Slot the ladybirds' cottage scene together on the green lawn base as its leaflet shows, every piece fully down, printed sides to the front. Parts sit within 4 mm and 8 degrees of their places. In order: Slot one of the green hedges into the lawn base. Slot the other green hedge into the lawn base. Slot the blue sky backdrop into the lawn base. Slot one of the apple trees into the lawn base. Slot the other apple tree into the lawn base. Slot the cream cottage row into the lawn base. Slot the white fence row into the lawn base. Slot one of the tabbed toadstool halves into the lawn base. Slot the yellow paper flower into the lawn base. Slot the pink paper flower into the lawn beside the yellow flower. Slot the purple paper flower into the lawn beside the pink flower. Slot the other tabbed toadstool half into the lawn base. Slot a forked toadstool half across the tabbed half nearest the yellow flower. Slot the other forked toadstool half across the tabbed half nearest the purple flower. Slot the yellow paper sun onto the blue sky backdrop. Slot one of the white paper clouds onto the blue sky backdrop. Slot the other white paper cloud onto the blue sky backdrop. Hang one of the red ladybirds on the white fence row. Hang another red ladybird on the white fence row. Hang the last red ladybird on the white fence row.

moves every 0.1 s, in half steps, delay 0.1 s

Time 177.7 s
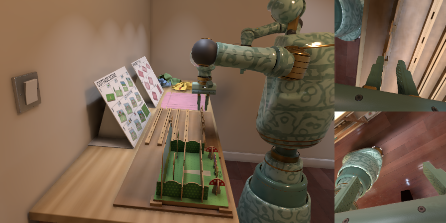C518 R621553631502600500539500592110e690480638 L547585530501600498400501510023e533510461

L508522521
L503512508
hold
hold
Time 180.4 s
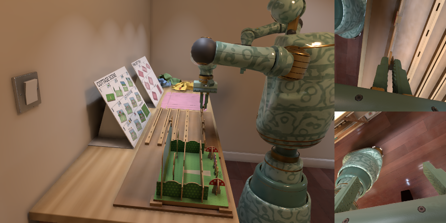C518 R621553631502600499539500592110e690480638 L547581531500600499400500510009e533509465

L474452419
L470460407498500504500
L469470404498500504500
L468476402500500504500
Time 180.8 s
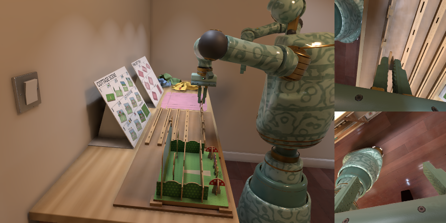C518 R621552631502600499539500592110e690480638 L541571514498600500401498510009e536503446

L468478402498500504500
L466480401498500504500
L466480401498500504500
L466478401498500504500
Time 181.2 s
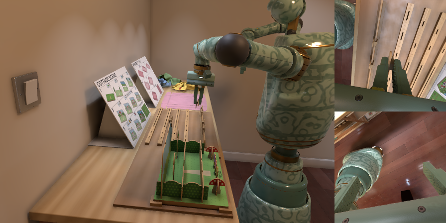C518 R621552631502600499539500592110e690480638 L534566492495600501401495510009e546505424

L468478402498500506500
L468480402498500506500
L466480401498500504500
L467480399498500504500
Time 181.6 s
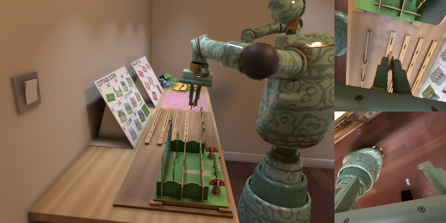C518 R621552631502600499539500592110e690480638 L527561471491600501401491510009e560510407

L468480402498500504500
L468478402499500506500
L466478401
L468480402498498504500
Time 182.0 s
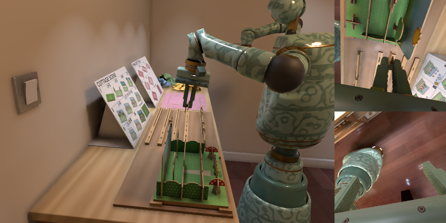C518 R621552631502600499539500592110e690480638 L520557450488599501401488510009e573516398

L468480402498498506500
L466478401498500506500
L467478399499500506500
L467482399e515512496
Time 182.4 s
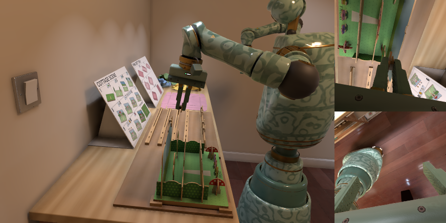C518 R621552631502600499539500592110e690480638 L513552428485599501402485510009e580519394

L468486402498500506500e507508499
L468496402498500506500e504504500
L470506407e502502501
L479524428e502504501
